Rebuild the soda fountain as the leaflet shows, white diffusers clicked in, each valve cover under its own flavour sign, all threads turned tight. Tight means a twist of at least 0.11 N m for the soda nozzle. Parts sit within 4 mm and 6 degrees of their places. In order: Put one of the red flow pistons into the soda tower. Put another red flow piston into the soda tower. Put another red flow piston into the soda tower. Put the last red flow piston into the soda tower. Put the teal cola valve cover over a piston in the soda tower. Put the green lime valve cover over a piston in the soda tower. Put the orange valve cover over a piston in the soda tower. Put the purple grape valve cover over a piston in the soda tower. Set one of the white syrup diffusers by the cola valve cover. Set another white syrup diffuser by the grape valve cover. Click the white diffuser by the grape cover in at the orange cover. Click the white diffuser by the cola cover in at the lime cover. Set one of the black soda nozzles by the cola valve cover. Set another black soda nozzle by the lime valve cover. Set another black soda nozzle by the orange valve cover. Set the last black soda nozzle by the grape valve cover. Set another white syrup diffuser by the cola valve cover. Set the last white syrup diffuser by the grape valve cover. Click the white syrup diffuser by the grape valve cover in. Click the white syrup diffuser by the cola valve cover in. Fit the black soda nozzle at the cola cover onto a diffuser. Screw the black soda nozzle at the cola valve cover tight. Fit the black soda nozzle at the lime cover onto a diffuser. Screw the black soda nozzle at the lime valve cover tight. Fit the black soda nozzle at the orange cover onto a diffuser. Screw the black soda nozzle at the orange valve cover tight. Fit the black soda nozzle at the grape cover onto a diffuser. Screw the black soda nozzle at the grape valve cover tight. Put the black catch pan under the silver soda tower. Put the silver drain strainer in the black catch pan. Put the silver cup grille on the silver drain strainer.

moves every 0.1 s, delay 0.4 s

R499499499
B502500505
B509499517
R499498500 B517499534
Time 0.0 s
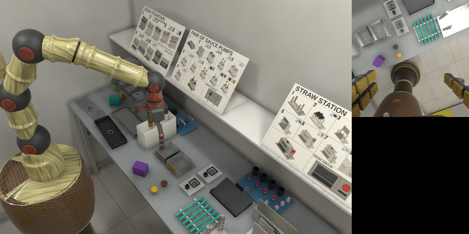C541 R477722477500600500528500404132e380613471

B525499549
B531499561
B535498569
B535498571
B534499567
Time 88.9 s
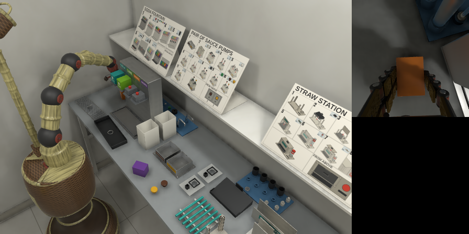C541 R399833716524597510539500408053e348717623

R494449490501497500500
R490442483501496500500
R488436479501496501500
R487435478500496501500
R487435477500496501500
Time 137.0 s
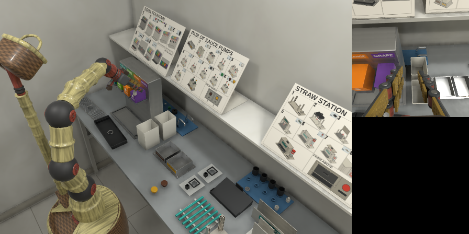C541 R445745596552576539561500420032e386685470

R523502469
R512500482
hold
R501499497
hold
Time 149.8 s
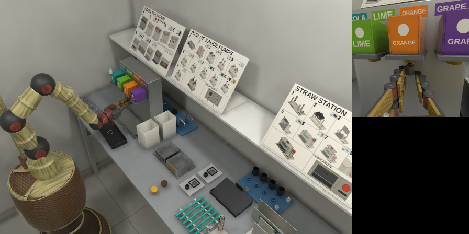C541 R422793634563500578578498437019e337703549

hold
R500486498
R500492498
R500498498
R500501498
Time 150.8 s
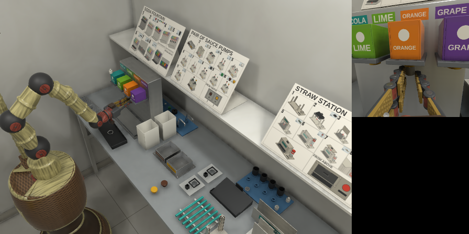C541 R422792634563501578578498437019e335702547

R500502498500500501513
hold
hold
hold
hold
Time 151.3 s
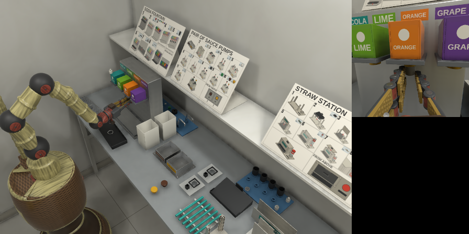C541 R422792634563500578578498437019e336703548

hold
hold
hold
R493499494500501500500
R483499485500502500500
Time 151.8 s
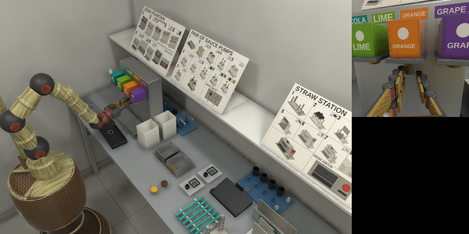C541 R422793634563500578578499437027e337703548

R472498485500506500500
R465496496501512500500
R461495507500516499500
R462493515500517499500
R465487519500517500500
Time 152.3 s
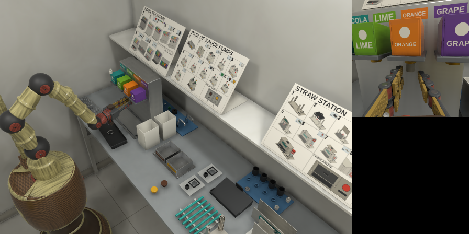C541 R419793632564500577577499436032e334702547

R467483522500517500500
R467478527501518500500
R465474534501521500500
R463470541501523500500
R463469544500524500500
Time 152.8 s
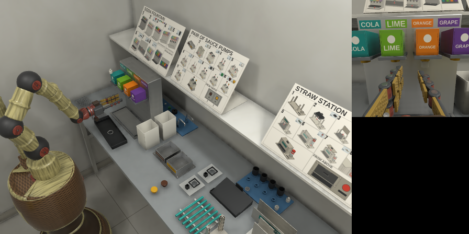C541 R401790636581500558558499419032e321700550

R466470546500524499500
R470471547501524499500
R479475542501523500500
R490479533501520500500
R503485519500514499500
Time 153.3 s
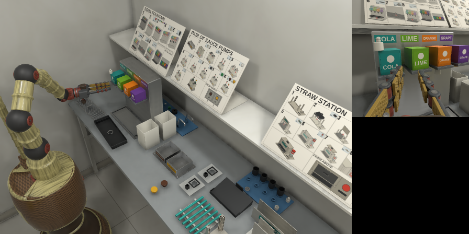C541 R383778654597500525525499403032e312700567

R513492505500506499500
R514496497
hold
hold
hold
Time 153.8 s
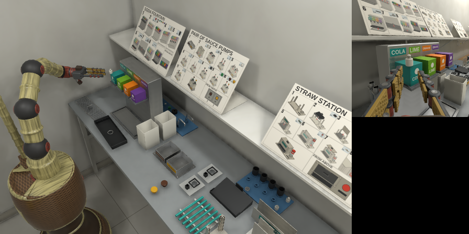C541 R374767674599500487487499401032e308711594

hold
R501498498
hold
R501497496
hold
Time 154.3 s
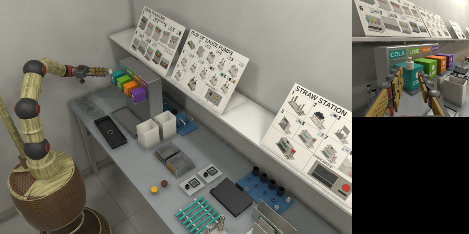C541 R377767674599500487487500401032e309711594

hold
hold
R509498498501501500500
R518498498502501500500
R521499497
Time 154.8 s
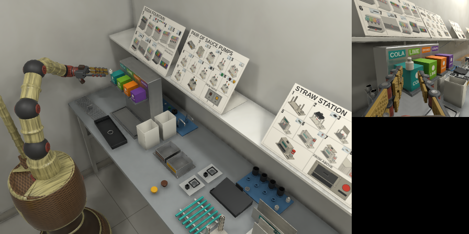C541 R378767674599500487487500401032e309711594

R516499497501500500479
R509498496
R504497497
hold
hold
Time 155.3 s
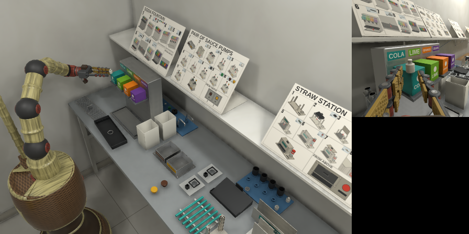C541 R383767674599500486486501401032e312711594

hold
hold
hold
hold
hold
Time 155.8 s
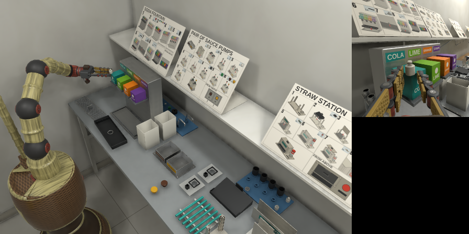C541 R386767673599500486486501401025e313711594

hold
R499499499
hold
hold
hold
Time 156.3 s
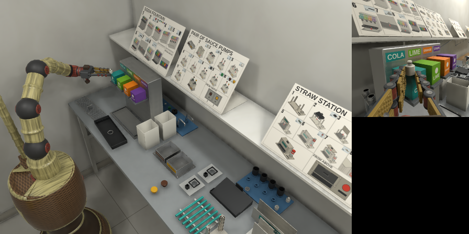C541 R386767673599500486486501401019e313711594

R491497499
R483496498500499500500
R479503490500496500500
R482513479500492500500
R491527466499488500500
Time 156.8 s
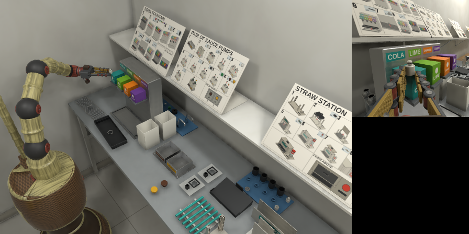C541 R386767673599500486486501401019e313711594

R501536460499486500500
R512544461500486500500
R522546467500486501500
R533544475500486501500
R541537481499485501500
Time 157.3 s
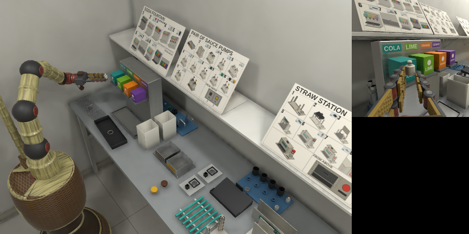C541 R378774664600499499499500400019e309707586

R547525489499485501500
R548513496500486501500
R538501504500491501500
R525495507500495500500
R511493506
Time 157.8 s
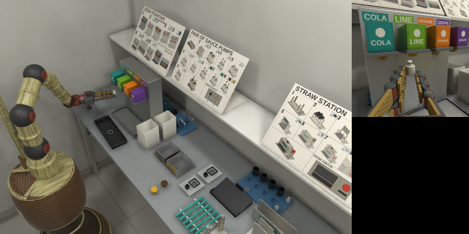C541 R393796651597499525525500403019e316708578

R503495502
hold
hold
hold
R501498499
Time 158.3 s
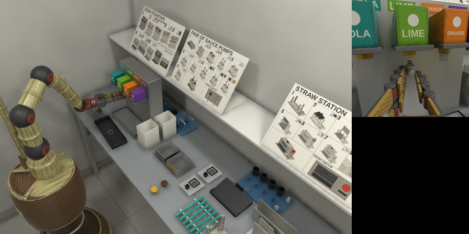C541 R407798653593500536536500407019e325709576

R501498499
R501498500
hold
hold
R500498498
hold
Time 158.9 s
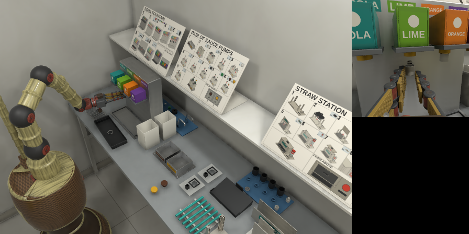C541 R407797653593500536536500407019e325709576

R500496498
R500492497501500501500
R500490497501500502500
R500489497
R500491498
R500491499
R500489498
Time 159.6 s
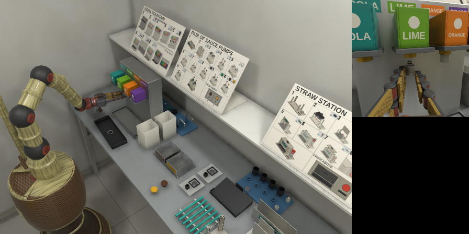C541 R408796653593500536536500407019e325708575

R500488498
R500487498
R500484498
hold
R500485498
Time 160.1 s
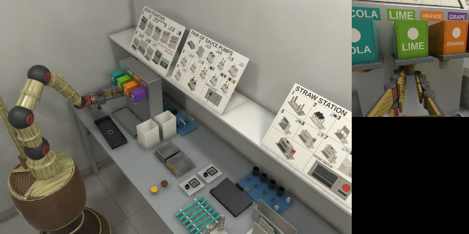C541 R408792653593501537536501407019e324705571

R500489498
R500495498
R500499498
R500501498
R500502498
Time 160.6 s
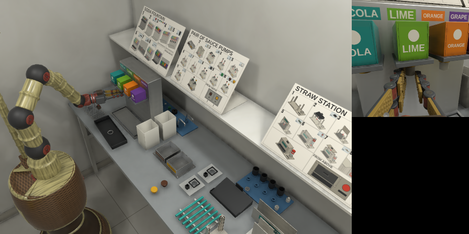C541 R408792653593504537537500407019e323703569

hold
hold
hold
R500502498501500500513
hold
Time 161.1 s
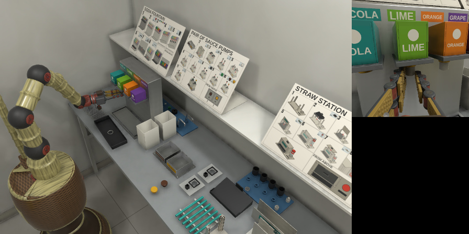C541 R408792653593501537537500407019e324705571

hold
hold
hold
hold
R493499494500499500500
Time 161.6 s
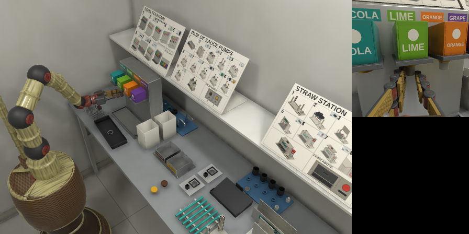C541 R408792653593501537537501407021e324706572

R483499486499497501500
R484499474498492503500
R497500461496484507500
R513501454495481509503
R521500453494482509500
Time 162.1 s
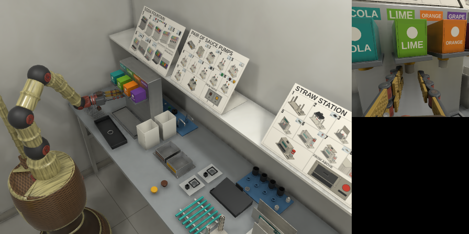C541 R406793652593501537537501407032e324706572

R523498457494485509505
R524497457491491512500
R527496454487499516506
R530494452484506519500
R530495452484510520500
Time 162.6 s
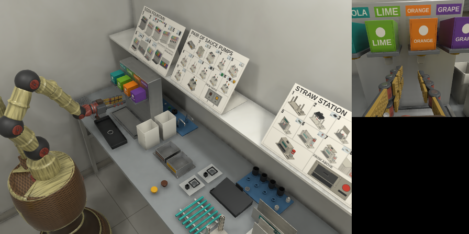C541 R409794632578515560561500421032e322697547

R523496464488509516500
R513497480493506510500
R507498490496503505500
R505497492497502503500
R505498492498502503500
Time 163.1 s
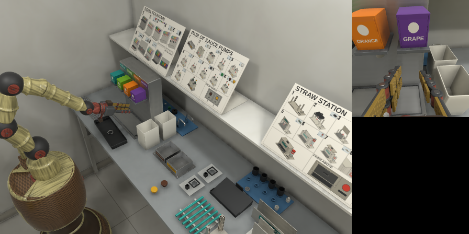C541 R423793609570550551558500419038e312689530

R505498492498503504500
R505498491498503504500
R505497491498502503500
R505498491498502503500
R505497491498502503500
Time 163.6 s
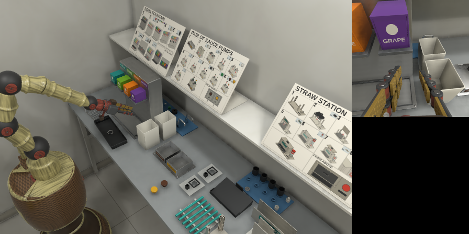C541 R426792604568560543554500416038e311687529

R506495491498502504500
R506496491497502504500
R505500492498502504503
R504502494498501504500
R505500492498502504500
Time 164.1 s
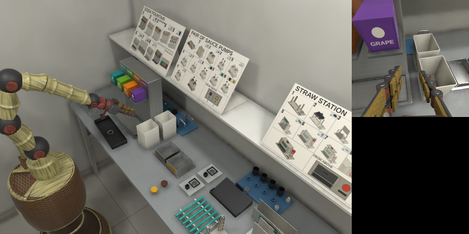C541 R429792601565565539551500414038e312685530

R507497489497503503500
R507498487497503504500
R507497489497503504500
R507497490498502504500
R507497491498502504500
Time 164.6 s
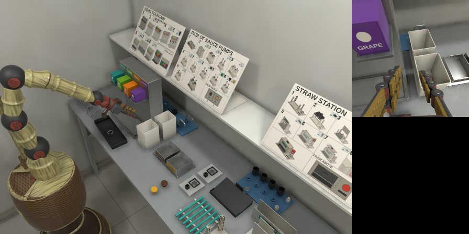C541 R432792597561571535549501413042e316681531

R506498491498502504500
R506498491497502504500
R506498491497502504500
R509496488497503506500
R520495476494506513500
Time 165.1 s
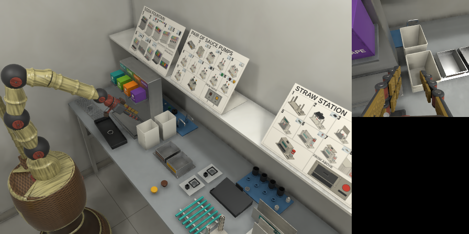C541 R435791593557577529545500411041e318681532

R533494464493507518500
R543492457496503510500
R544493457501497499500
R535492464504493490500
R526492472506492486500
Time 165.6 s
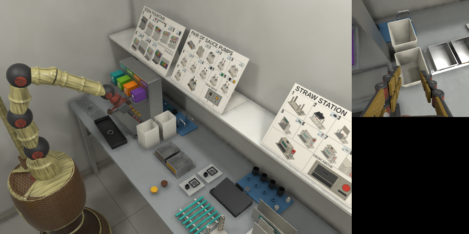C541 R442790585546587519539500408041e324681534

R522493477507493485500
R522495478507493486500
R523496479506493487500
R522495479507493487500
R520495480507493488500
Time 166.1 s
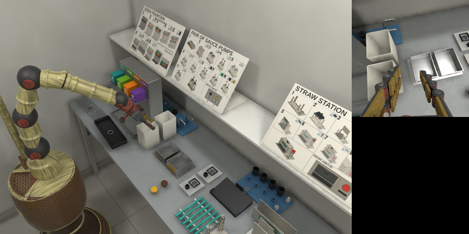C541 R460787568549583527547501412041e334683533

R516495483506494489500
R512495488504495492500
R506497494502497495500
hold
hold
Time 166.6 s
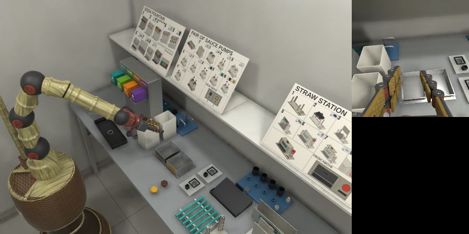C541 R472785557561567543558501418041e339687528

hold
R498498500
hold
R498498500
R496498501
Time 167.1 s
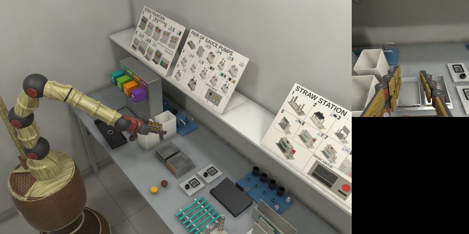C541 R475785555563562548561500421041e341689526

hold
hold
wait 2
B501498500
B503491500
B506479500
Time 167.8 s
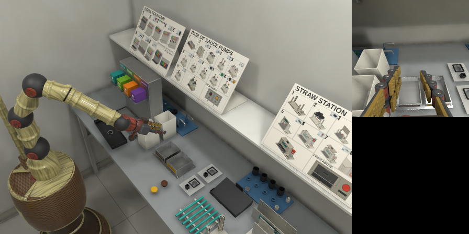C541 R474785555563562547561500420041e341689526

R501500498 B510466500
B514455500
B517446500
B519440499
B520436499
B520435499
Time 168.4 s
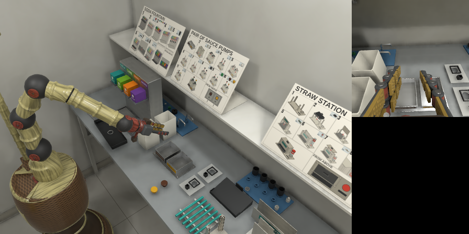C541 R479784552563562547560499420041e347689522

B520436500
B519439500
B517445500
B515454500
B511464500
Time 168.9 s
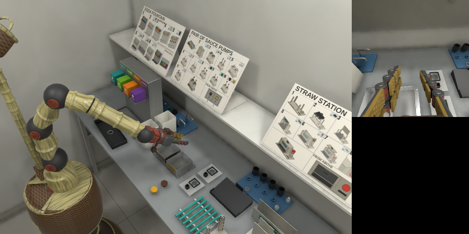C541 R507785533563562547560500420041e373689504

B508476500
B503488500
hold
hold
hold
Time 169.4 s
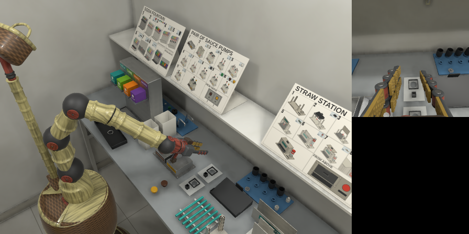C541 R530785517563562548561500420041e395689489

hold
R516506498
R531511498
R546518498
R553521497
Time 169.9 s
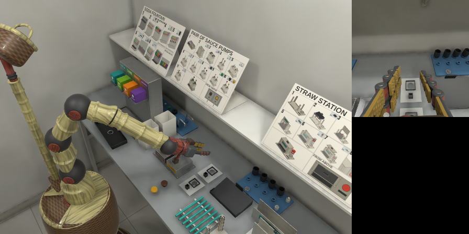C541 R531784516563562547560499420041e398689487

R556522496
R557522496
R557521497
R557521497
R557521497
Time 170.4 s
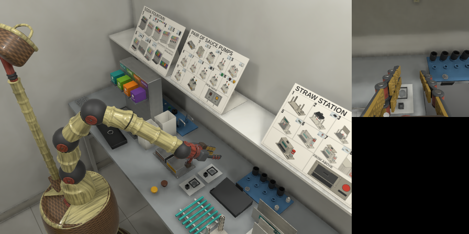C541 R549792514562562547561500421041e416696486

R557521497
R557521497
R557521497
R555520497
R550518497
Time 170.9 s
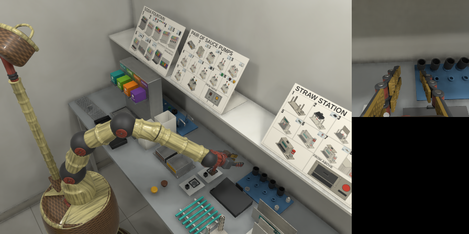C541 R579805512562563548561500421041e443713484

R538513498
R525507499
R512500500
hold
hold
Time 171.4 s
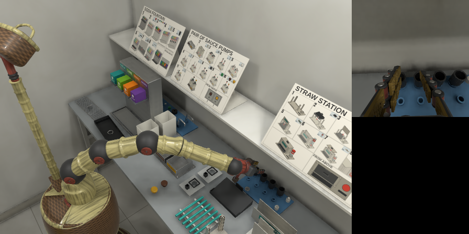C541 R608817511562563548561500421041e465740483

hold
R498508500501500500500
R497516499
R496523498
R497520499
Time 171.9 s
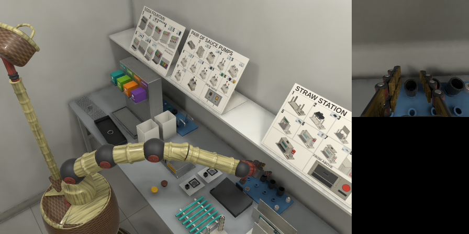C541 R615819510563562547561500420041e470748483

R496517499
R497511500500500499488
R497506500
R497503500
R498500500
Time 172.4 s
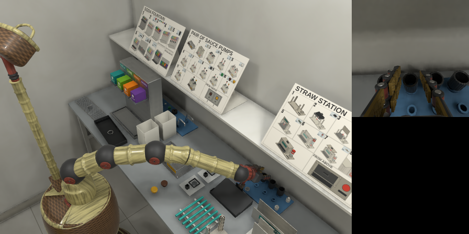C541 R615828510562562548561501420041e471752482

hold
hold
hold
hold
hold
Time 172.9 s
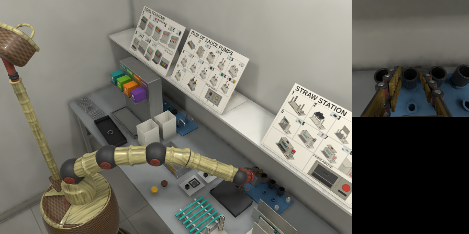C541 R614832509563561548561500420039e471754482

hold
hold
R497497500
hold
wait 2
R497483500
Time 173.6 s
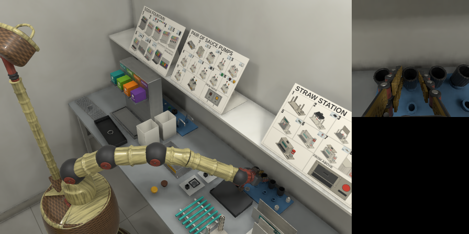C541 R614832510563561548561500420034e471755482

R495470501
R487463502499500500500
R478469504
R473472507499500501500
R470472510499500501500
R465471515498500501500
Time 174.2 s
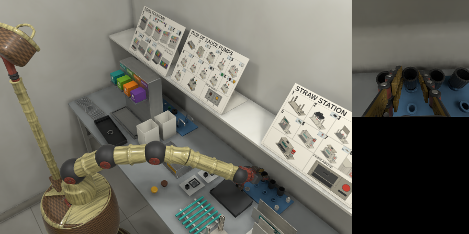C541 R614827509563561548560500420034e470751482

R459471518
R451469524499499502500
R445468529
R442467533499499503500
R442469534
